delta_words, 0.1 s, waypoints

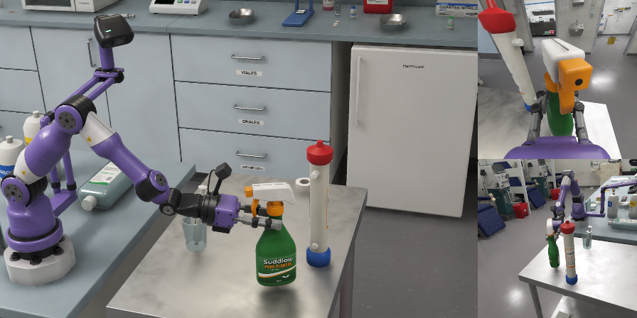R 42 678 1096, 98 17 -9, -10 0 -100, 27. Camera 846, -2 44 90, 100 4 0

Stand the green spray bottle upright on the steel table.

R down 4 ccw 1 close 10
